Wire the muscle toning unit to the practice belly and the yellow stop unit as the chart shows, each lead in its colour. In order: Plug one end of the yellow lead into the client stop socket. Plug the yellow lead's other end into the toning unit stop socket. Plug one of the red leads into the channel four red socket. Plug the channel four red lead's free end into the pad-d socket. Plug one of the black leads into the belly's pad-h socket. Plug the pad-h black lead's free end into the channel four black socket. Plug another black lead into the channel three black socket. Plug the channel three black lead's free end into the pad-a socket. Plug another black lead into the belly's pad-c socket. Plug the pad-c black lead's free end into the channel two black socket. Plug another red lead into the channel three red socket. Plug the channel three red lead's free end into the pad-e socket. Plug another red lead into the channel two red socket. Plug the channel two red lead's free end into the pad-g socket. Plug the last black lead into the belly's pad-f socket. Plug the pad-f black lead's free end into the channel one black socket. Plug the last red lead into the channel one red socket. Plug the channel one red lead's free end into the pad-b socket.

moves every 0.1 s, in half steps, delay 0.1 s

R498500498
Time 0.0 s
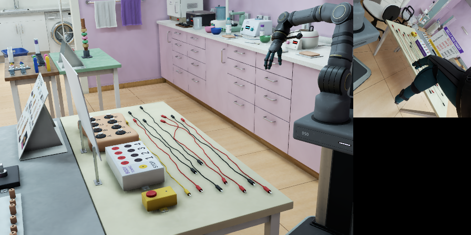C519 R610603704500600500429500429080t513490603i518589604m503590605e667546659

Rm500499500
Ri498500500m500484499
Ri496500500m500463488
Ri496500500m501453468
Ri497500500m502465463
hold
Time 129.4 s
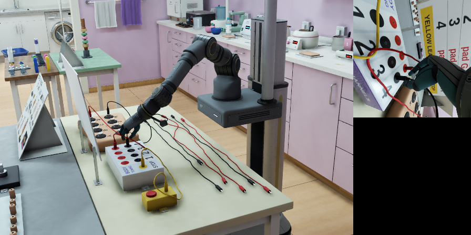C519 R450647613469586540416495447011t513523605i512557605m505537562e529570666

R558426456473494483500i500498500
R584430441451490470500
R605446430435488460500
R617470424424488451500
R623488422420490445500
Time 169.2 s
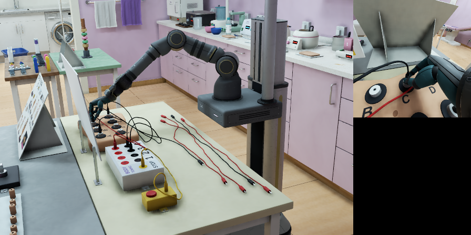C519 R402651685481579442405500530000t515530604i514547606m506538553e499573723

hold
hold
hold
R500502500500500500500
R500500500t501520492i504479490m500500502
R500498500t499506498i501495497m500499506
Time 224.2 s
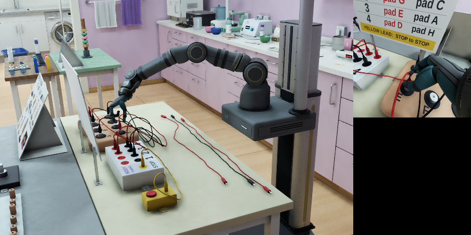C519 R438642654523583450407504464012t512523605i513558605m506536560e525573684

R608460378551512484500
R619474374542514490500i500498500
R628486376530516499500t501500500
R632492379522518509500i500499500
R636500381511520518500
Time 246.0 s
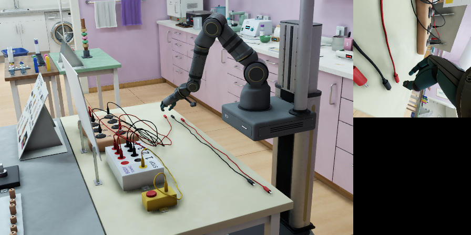C519 R484660730479574563405500468010t512523605i513555605m506536562e541553685

R498502504504500502500
R496506508510500504500
R492518512520500507500
R492532514528500509500
R494546514528500509500
R496554510522500507500
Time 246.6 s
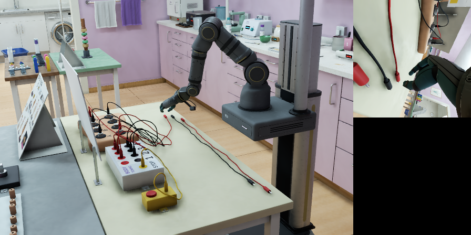C519 R482664732476565572405500468010t512523605i513555605m506536562e534559682

R498548506
R498536502506500502500
hold
R500508500
hold
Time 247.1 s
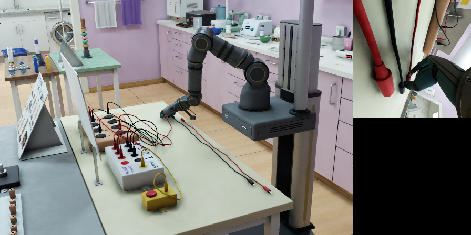C519 R482671733474560576405500468010t512523605i513555605m506536562e529567682

hold
Rt501504500i500498500
Rt501506500i500496500
hold
Rt501506500i501495500
Rt501506500i501494500
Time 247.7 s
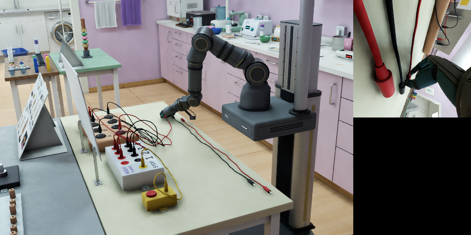C519 R482670733474560576405499468004t512528605i513554606m506536562e529567682

Rt501506500i501493500
Ri501492499
Rt501504498i501493498
Rt501509496i502489496m500500498
Rt502513495i503485494m500500497
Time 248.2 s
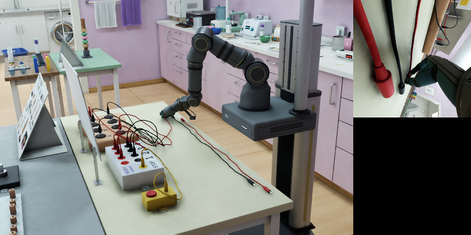C519 R482670733474560576405499468000t512532605i513552606m506536562e529567682

hold
Rm500500497
R502500500m500500497
R500486500
R496464498498502500500i502485495m500500497
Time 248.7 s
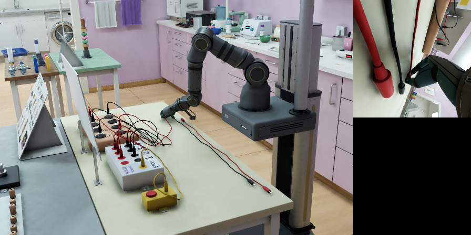C519 R482670733474560576405500468000t513532604i513551606m506537557e529567682

R482422491486508505500t501510497i502487496
R467386481472516511500t501507498i501491498m500500497
R445366468449528520500t501506498i501493498m500501498
R429364459431538528500m500501499
R416374451419544531500m500500501
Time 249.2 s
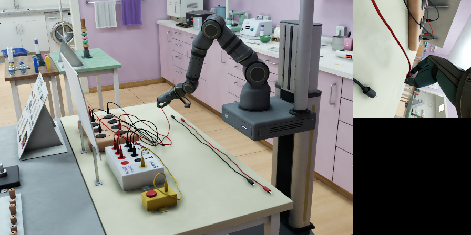C519 R475650729477574563403485483001t513531605i513551606m506537554e543551681

R406386445413546533500t501508498
R394400438411544531500t501509497i501491497
R384412430409542529500t501511497i502490497m500500499
R377426426407542525500t501512496i502489496m500501498
R373440421405540521500t501513496i502488496
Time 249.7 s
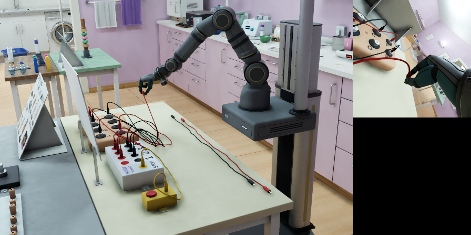C519 R453630714472595516410469530000t512531605i513551606m506537554e550546681

R375458419405540519500t502514495i502487495
R379472422407542519500
R388494428411542517500
R400512434421540515500
R426542451444528512500
